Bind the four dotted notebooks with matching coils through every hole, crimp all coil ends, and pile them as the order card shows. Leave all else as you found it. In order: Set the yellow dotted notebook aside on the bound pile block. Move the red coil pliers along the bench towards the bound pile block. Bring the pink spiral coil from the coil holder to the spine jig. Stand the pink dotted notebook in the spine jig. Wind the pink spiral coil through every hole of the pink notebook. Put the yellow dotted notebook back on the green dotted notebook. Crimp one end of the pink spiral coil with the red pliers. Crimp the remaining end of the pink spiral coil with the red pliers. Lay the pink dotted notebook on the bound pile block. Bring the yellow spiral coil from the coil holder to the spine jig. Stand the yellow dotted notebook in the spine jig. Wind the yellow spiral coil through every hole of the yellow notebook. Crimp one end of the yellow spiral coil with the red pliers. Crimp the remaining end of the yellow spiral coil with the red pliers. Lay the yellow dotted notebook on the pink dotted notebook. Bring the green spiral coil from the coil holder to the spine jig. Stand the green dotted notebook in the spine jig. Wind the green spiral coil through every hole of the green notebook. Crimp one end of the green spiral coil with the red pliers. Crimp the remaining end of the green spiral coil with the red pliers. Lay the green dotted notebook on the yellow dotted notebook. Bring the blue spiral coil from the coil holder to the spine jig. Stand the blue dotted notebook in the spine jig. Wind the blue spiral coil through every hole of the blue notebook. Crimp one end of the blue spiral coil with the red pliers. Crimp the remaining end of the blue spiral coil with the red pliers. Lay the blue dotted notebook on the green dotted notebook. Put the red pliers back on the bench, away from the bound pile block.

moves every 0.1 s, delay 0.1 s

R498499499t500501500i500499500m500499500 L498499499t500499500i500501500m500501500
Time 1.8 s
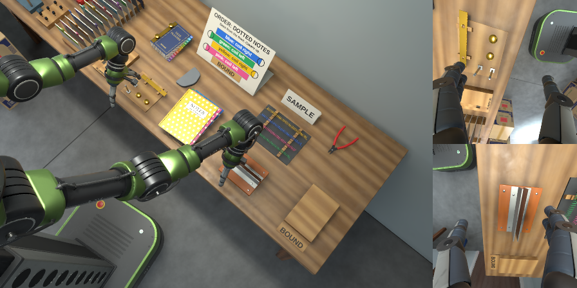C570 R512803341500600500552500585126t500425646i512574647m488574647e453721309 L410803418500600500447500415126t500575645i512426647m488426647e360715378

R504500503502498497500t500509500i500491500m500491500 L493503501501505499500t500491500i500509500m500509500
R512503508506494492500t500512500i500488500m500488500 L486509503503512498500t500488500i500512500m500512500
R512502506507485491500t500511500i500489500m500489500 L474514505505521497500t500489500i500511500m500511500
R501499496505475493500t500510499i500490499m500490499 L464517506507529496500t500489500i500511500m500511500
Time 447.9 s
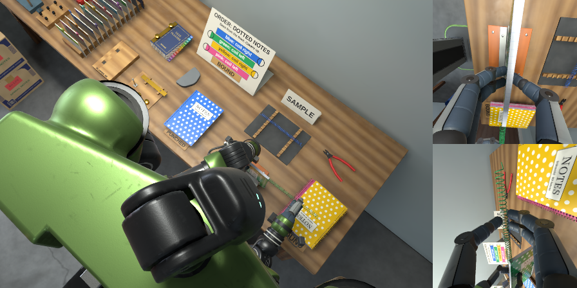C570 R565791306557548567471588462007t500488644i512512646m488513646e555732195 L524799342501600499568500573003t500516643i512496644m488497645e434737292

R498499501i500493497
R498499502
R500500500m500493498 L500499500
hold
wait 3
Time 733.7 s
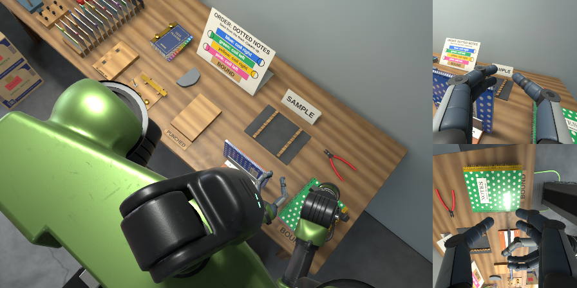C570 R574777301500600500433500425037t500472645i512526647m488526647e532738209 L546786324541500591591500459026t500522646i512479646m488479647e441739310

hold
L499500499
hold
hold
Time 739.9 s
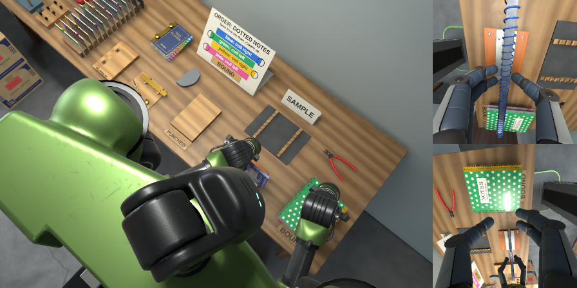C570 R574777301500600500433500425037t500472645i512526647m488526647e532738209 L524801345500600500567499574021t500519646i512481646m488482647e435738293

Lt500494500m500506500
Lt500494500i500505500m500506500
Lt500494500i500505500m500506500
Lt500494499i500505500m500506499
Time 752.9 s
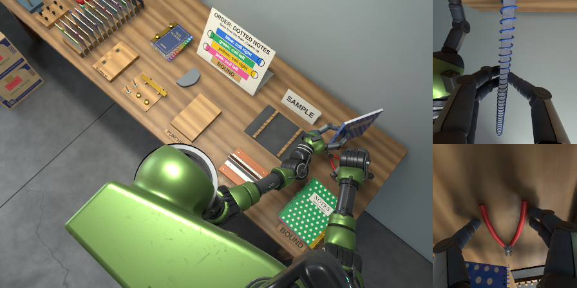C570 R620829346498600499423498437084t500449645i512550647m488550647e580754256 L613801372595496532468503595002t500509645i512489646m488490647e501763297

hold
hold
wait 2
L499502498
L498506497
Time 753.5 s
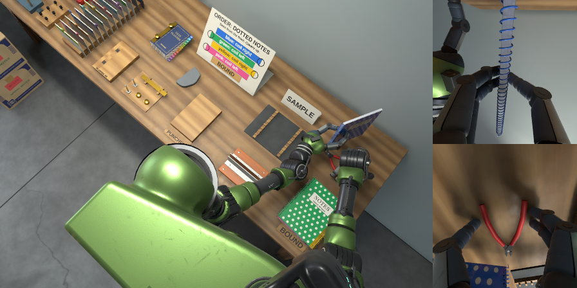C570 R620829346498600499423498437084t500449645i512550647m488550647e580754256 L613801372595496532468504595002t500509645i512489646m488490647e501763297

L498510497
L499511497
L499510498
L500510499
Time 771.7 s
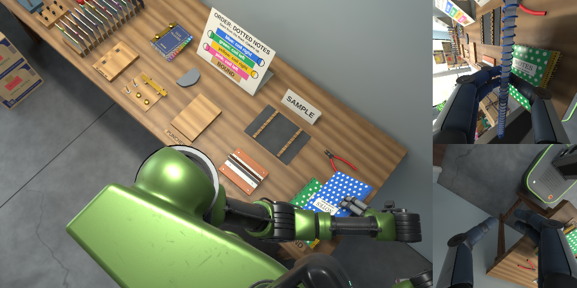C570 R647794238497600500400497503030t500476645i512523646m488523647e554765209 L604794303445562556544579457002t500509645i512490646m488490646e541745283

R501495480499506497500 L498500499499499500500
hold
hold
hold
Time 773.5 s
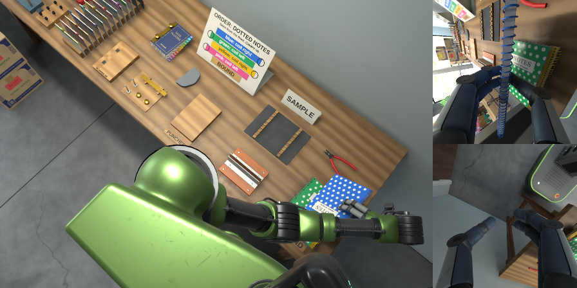C570 R648793232500600499401500511030t500476645i512523646m488523647e552765209 L604795302444562555544578456002t500509645i512490646m488490646e541745283

L498500499
L494505493
L488512486501501500500
L483517480
L482520477
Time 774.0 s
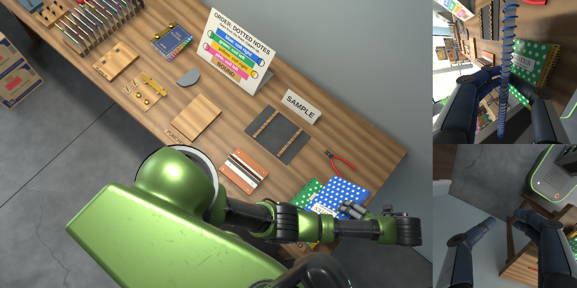C570 R648793232500600499401500511030t500476645i512523646m488523647e552765209 L602797300444562555544579456002t500509645i512490646m488490646e538747282

L485521477
L490524477
R499499500 L498527481
L504529484
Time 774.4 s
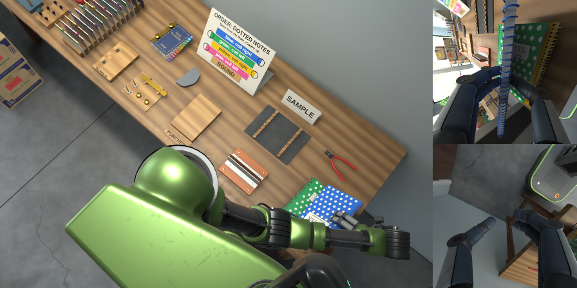C570 R648792232500600499401500511030t500476645i512523646m488523647e552765209 L598805292444561556543579457002t500509645i512490646m488490646e536748279

L507529489500500500500
L506527492t500482491i500513494m500515494
L503519495t500493497i500504499m500505499
Lt500499499i500498501m500499501
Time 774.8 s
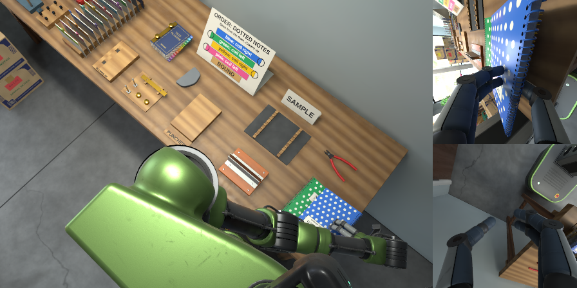C570 R648793232500600499401500511030t500476645i512523646m488523647e552765209 L600815288444560557542580457004t500512647i512491644m488491646e542744277

Lt500500499i500497501m500497501
L499501500t500501499i500496501m500497500
Lt500502499i500496500m500496500
Lt500508498i500490500m500492499
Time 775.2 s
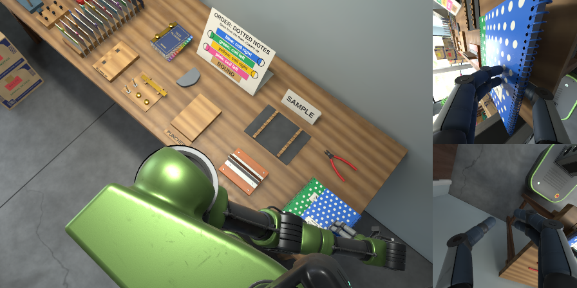C570 R648792232500600499401500511030t500476645i512523646m488523647e552765209 L600816288444561556543580457010t500514647i512487646m488487647e542744277

Li500491501m500492500
Lt500507499i500495501m500496500
Lt500504499i500500501
hold
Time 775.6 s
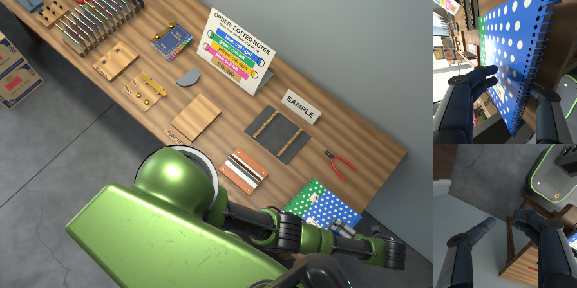C570 R648792232500600499401500510030t500476645i512523646m488523647e552765209 L600816288444561556543579457026t500522645i512479646m488480647e542744277

hold
Lt500499500
Lt500498501
Lt500497501
Lt500497501
Lt500497500
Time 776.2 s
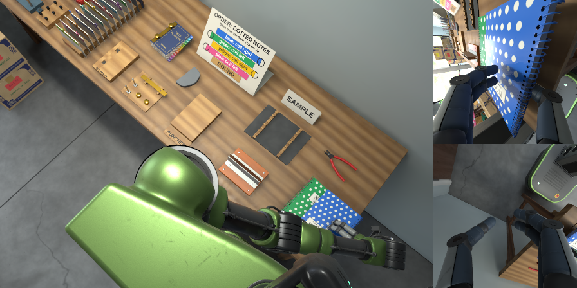C570 R648792232500600499401500511030t500476645i512523646m488523647e552765209 L600816288444561556543579457025t500522645i512481647m488481647e542744277

Lt500499500i500498500m500498500
L499501500497500497500
L499502501494501495500t500503500i500497500m500497500
L498503502492501492500t500504500i500496500m500497500
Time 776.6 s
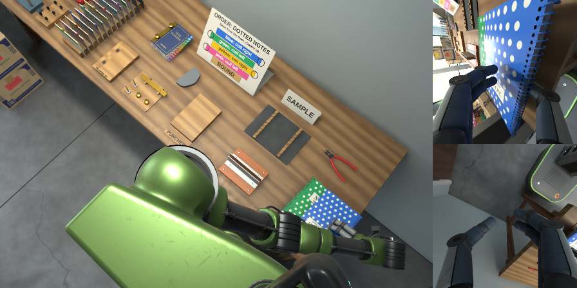C570 R648792232500600499401500511030t500476645i512523646m488523647e552765209 L601817288446564555545577455026t500522646i512479647m488479647e540745277

L496502503491500491500t500504500i500497500
L495502503490500490500t500507499i500495500m500495500
L494502504489500489500t500505499i500497500m500497500
L494502504488500489500t500509499i500494500m500494500
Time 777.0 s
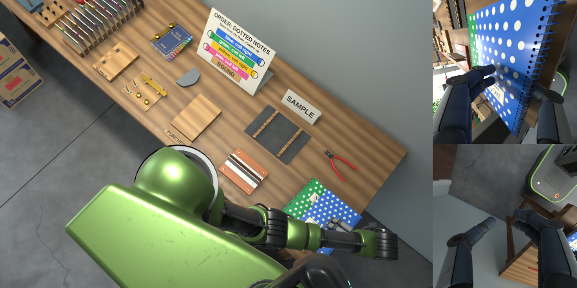C570 R648792232500600499401500510030t500476645i512523646m488523647e552765209 L600818289454575547553566446037t500529645i512474647m488475647e531752281

L494503505488500488500t500506500i500496500
L494503505489500489500t500509500i500494500m500493500
L495504504490500490500
L500503499493500493500i500497500
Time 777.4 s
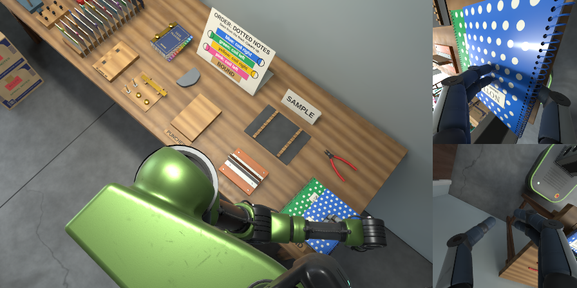C570 R648792232500600500401500511030t500476645i512523646m488523647e552765209 L599819290464586537560551439054t500539645i512468647m488468647e522757284

L506502492i500498500m500498500
L511501486498500498500t500497500
L514500483t500496500i500502499
L514498483t500495501m500502500
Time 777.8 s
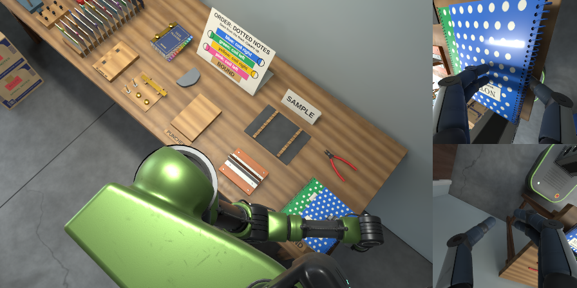C570 R648792232500600499401500511030t500476645i512523646m488523647e552765209 L602820287467588534562547437056t500538645i512466647m488465647e523756284

L513497484i500501500
L510491488t500497500
L505487493
L502487497
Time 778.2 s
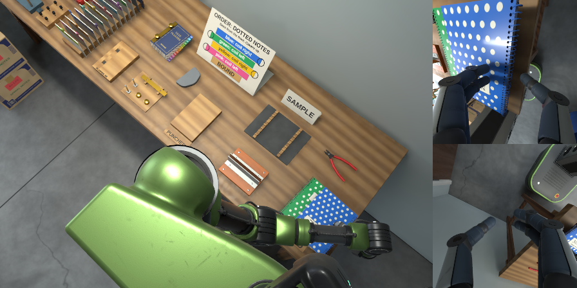C570 R648792232500600499401500511030t500476645i512523646m488523647e552765209 L606818282467588534562547437051t500535645i512466647m488467647e527754282

hold
hold
hold
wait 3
L495499503
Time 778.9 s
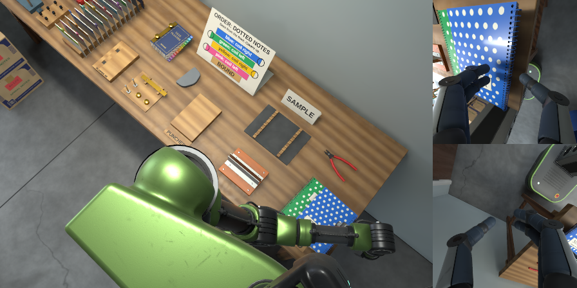C570 R648792232500600499401500511030t500476645i512523646m488523647e552765209 L606816282467588533562547437050t500534645i512466647m488467647e527754282

L491499507500499500500
L487498510
L486498512
L486498513
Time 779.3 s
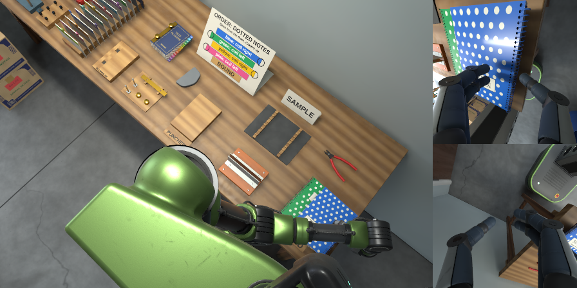C570 R648792232500600499401500511030t500476645i512523646m488523647e552765209 L603816285467588533562547437051t500534645i512466647m488467647e524756283

L486498513
L486499513
L486499513
L486499513
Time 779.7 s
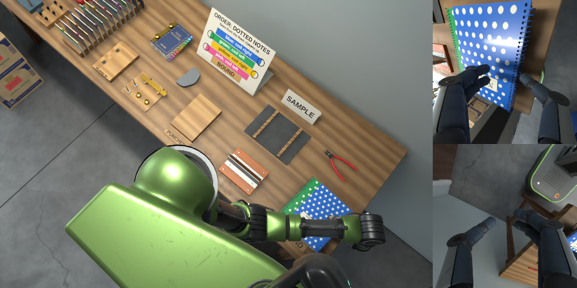C570 R648792232500600499401500511030t500476645i512523646m488523647e552765209 L599816289467588533562547437051t500535645i512466647m488467647e520758284

L487498512
L490498508
hold
Lt500499501
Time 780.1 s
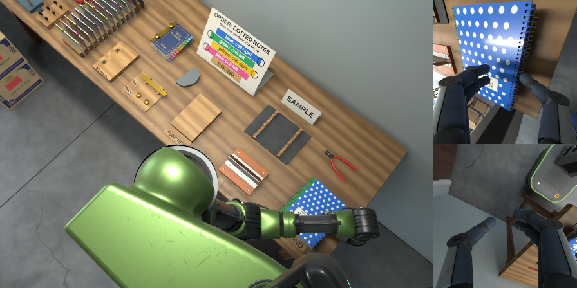C570 R648792232500600499401500511030t500476645i512523646m488523647e552765209 L596815292467588533562547437051t500535645i512466647m488467647e517759285

hold
hold
R495496513500498500500t500491500i500509500m500508500 L505488495t500499500
R491493528500495500500t500483500i500517500m500517500 L509476493501501500500i500504500m500505500
R487489545500491500500t500476500i500524500m500524500 L508462498503507497500i500511500
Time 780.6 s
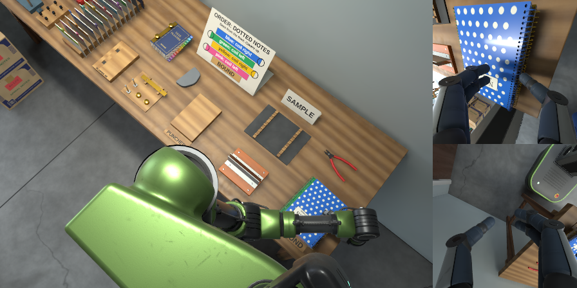C570 R647792235500600499400500509044t500468646i512530647m488530647e553765209 L597812291467588533562547437050t500534646i512467647m488468647e518758285

R485488555500489500500t500480500i500520500m500520500 L501457509505514495500i500506500m500505500
R483486561500488500500 L494460522508522492500i500505500m500506500
R482486564501488500500 L489468533511528491500i500504500m500506500
R482486565501488500500 L486475539513532490500t500495499i500503499m500502499
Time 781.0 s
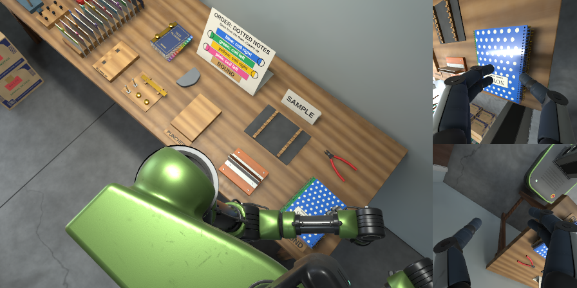C570 R642788254500600499400500496082t500449646i512549647m488549647e559765209 L597800297482587546552548429042t500534646i512475647m488475647e513760285

R482486564501488500500 L485478541515534490500t500487497i500509498m500507498
R482486564501487500500m500501500 L484478542515534491500t500494500i500501500m500501500
R482486564500487501500 L483478542517534493500t500496501
R482486564500487501500 L482477543518533496500t500497500i500502500m500503500
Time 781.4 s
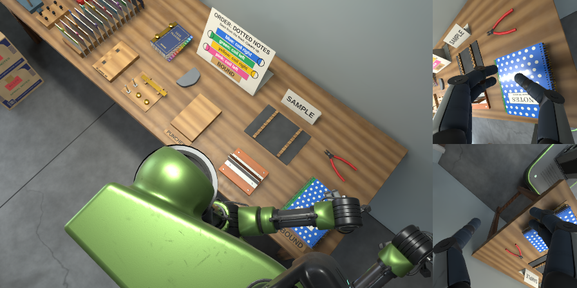C570 R637783276501600499402500481083t500449646i512550647m488549647e567766215 L593792311513579561528556422031t500526645i512479646m488477646e499764287

R483486564501488501500 L481476543519533498500t500488496i500508497m500510497
R483486563501488500500 L480475544520533500500t500499500i500499500m500499500
R483486563501488500500 L479475544520533501500i500496501
R482486563501488500500 L477474544521532503500m500494502
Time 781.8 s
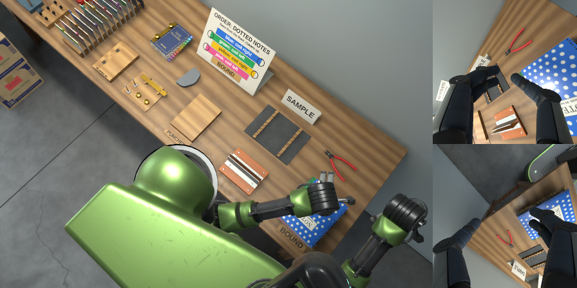C570 R631779297500600499405500467083t500449646i512550647m488550647e574764227 L587784326539564566499572431025t500521645i512480646m488480646e486765287

R482486563501487500500 L476473544522531505500
R483486563501487500500 L475473544522531507500
R483486563501487500500 L473472543522530509500
R483486563501488500500 L472472543522530511500
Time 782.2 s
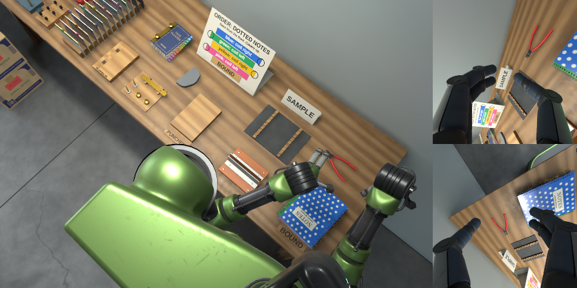C570 R625775319500600499411500454083t500449646i512550647m488550647e578760242 L580775341559552563473585455030t500524645i512477646m488477647e479765284

R483486563501488500500 L471471542523529512500
R483486563500488500500 L470471540522528514500
R484486561500488500500 L469471539522527515500
R486488554501489500500 L468471537521527517500
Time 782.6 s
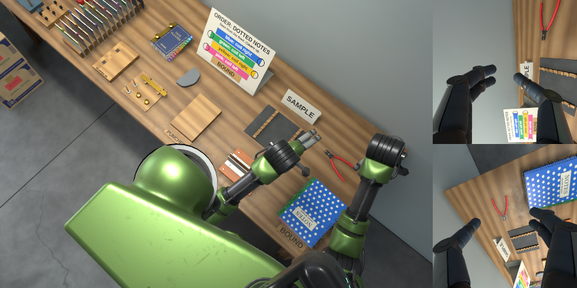C570 R620770340500600499419500442083t500449646i512550647m488550647e580753257 L570765355571547553451586490030t500524645i512477646m488477647e478765283

R488490543501491500500 L467471535521526519500
R492494526 L467471533520526520500
L467471531520525522500
L467472529519525523500
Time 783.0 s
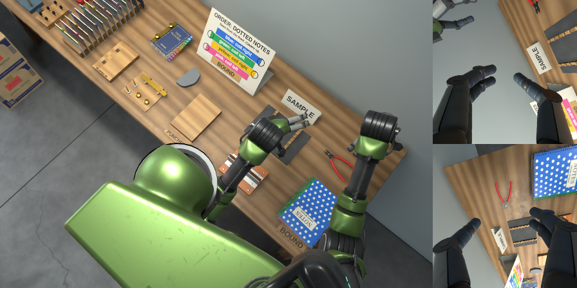C570 R617768352501600499424500436083t500449646i512550647m488550647e581748265 L559755367575552542435572526030t500524645i512477646m488477647e483766287

L466472527518524524500
L466473525517524525500
R500499499 L466473524515523526500
L466473523514523528500
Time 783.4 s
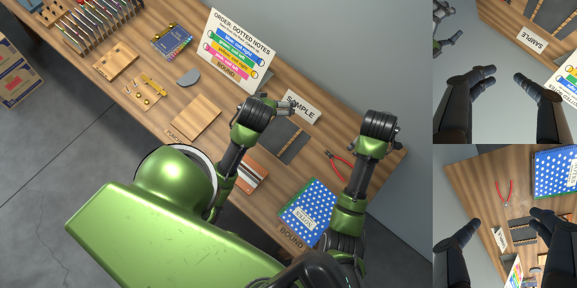C570 R617768352500600500424500436083t500449646i512550647m488550647e581749265 L548747376569565533431544557030t500524645i512477646m488477647e489765297

L466473521514522528500
L465474520513522529500
L465474518511522530500
L465474517509521531500
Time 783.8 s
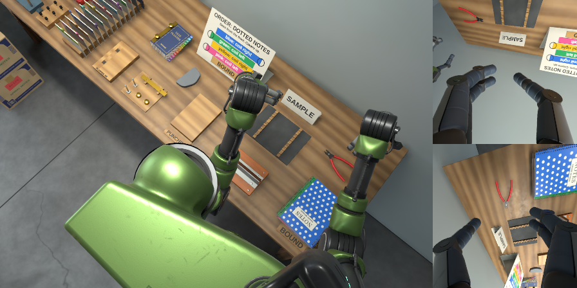C570 R617768352500600500423500436083t500449646i512550647m488550647e581749265 L536739383552581528439513578030t500524645i512477646m488477647e494762310

L465475515508521531500
L465476514507520532500
L466476513506520532500
L470479511505517528500
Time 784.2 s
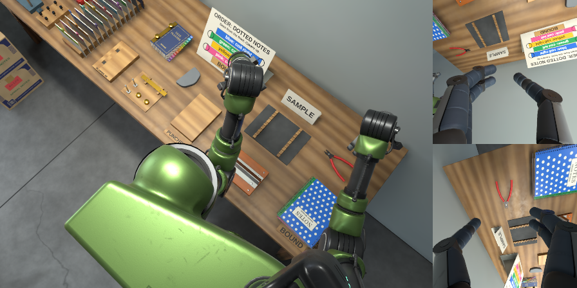C570 R617768352500600500423500436083t500449646i512550647m488550647e581749265 L524731389527593525460487591030t500524645i512477646m488477647e499757321

L475483509504514523500
L484489505502509515500
hold
hold
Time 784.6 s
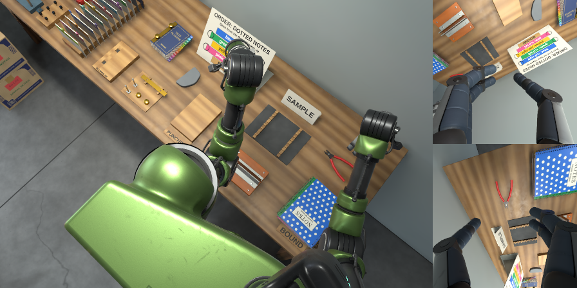C570 R617768352501600500423500436083t500449646i512550647m488550647e581749265 L517727391510596525475478594030t500524645i512477646m488477647e500754326

hold
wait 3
R501499498 L501499497
R501499497 L502499496
hold
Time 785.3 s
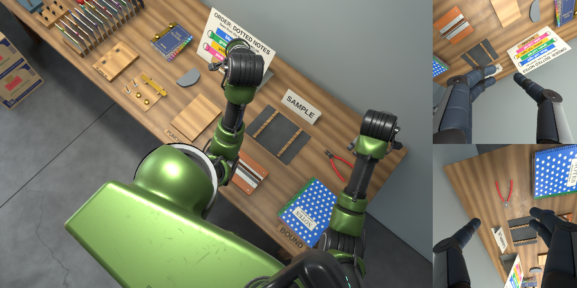C570 R617768352501600500423500436083t500449646i512550647m488550647e581749265 L517726391510596525476478594030t500524645i512477646m488477647e500754326

hold
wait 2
R500500499 L500500499
R500503499e501503501 L500503499e500504499
R500509499e501508501 L500508499e500509499
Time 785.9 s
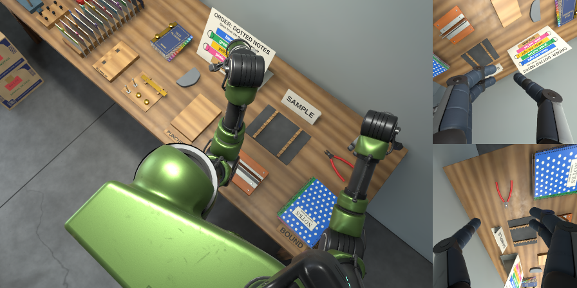C570 R617768352500600500423500436083t500449646i512550647m488550647e581749265 L517727391510596525476477594030t500524645i512477646m488477647e500755326

R500515498e501515501 L500515498e500516500
R500522498e501521500 L500521498e500522499
R500528498e501525500 L500528498e498527496
R500530499e501526499 L500530499e498529495
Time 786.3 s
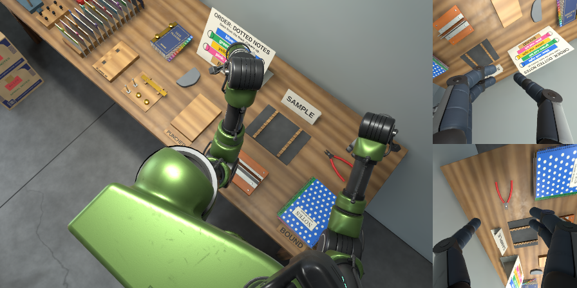C570 R617774352500600500424500436083t500449646i512550647m488550647e581755265 L517732391510596526476477594030t500524645i512477646m488477647e500761325

R500529499e501526500 L500529498e498528497
R500526499e501526501 L500526498e500527499
R500525498e501526501 L500525498e500527500
R500526498e501526501 L500525499e500527500
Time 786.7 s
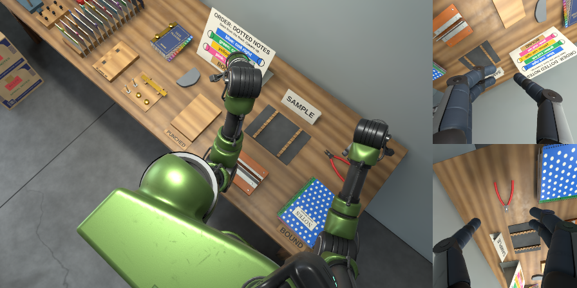C570 R617784352500600500424500436083t500449646i512550647m488550647e581764264 L517742391510596525476478594030t500524645i512477646m488477647e500770324

R500525498e501526501 L500524499e500526501
R500526498e501526501 L500525499e500526500
R500524499e501525501 L500524498e500526501
R500525499e501525501 L500525498e500527499
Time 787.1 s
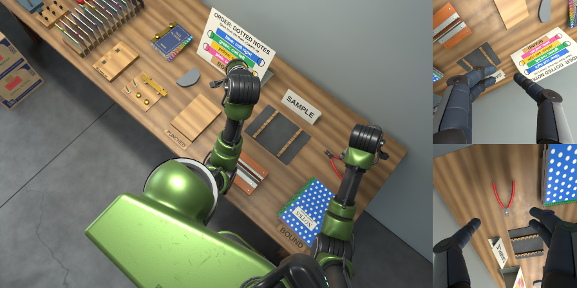C570 R617792351500600500423500436083t500449646i512550647m488550647e581773264 L517751391510596526476477594030t500524645i512477646m488477647e500779324

R500524499e501525501 L500524498e500526500
R500525499e501525501 L500525499e500526500
R500525498e501525501 L500525499e500526500
R500525498e501525501 L500525499e500526500
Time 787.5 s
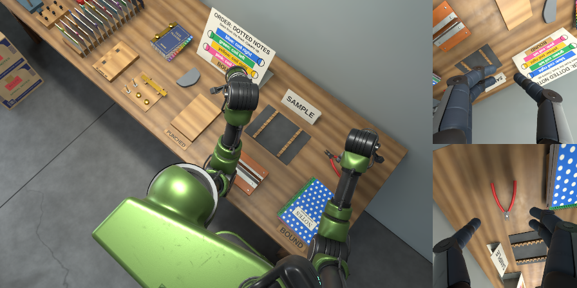C570 R617801352500600500423500436083t500449646i512550647m488550647e581781264 L517760391510596526476477594030t500524645i512477646m488477647e500788324

R500524498e501525501 L500524498e501525501
R500524499e501525501 L500523498e501526501
R500524499e501525501 L500523498e501526501
R500525499e501525501 L500524499e500526500
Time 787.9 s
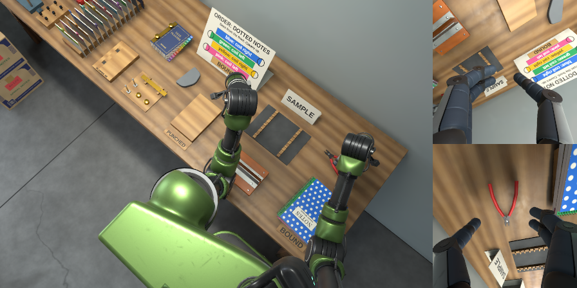C570 R617809351500600500423500436083t500449646i512550647m488550647e581790264 L517768391510596526476477594030t500524645i512477646m488477647e500796325

R500523499e501525501 L500523499e501525501
R500519499e502524503 L500519499e502523505
R500513499e502518503 L500513498e503517506
hold
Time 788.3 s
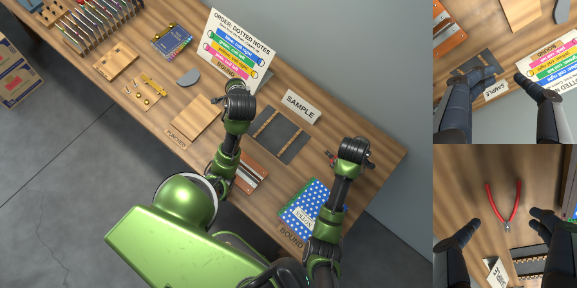C570 R617817352500600500423500436083t500449646i512550647m488550647e581798265 L517776391510596526476477594030t500524645i512477646m488477647e500804326

hold
hold
R500508498500500501500
R500517497500499502500t500502500i500498500m500498500
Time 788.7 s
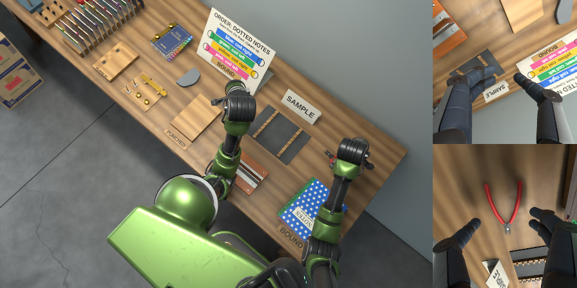C570 R617818352500600500423500436083t500449646i512550647m488550647e581799265 L517777391510596525476478594030t500524645i512477646m488477647e501805326

R501523497t500503500i500497500
R501524497t500502500i500499500
R501522498500500501500t500504500i500497500m500497500
R500519499t500500499i500501500m500500499
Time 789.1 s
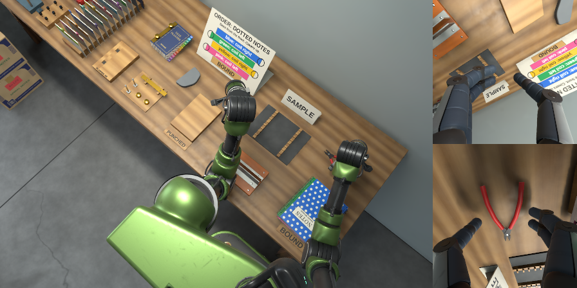C570 R617825351499600499424499435080t500451646i512548647m488548647e581801262 L517777391510596525476478594030t500524645i512477646m488477647e501805326

R500512499t500499500m500501500 L499499499
R499507499t500499500i500501500m500501500
hold
hold
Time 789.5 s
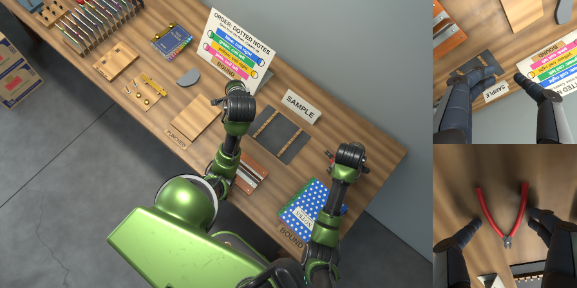C570 R617829351498600499424498435080t500451645i512548647m488548647e580801262 L517777391510596525476478594030t500524645i512477646m488477647e500805326

Rt500504500i500496500m500496500
R500500499t500512500i500488500m500488500
Rt500512500i500488500m500488500
Rt500512500i500488500m500488500
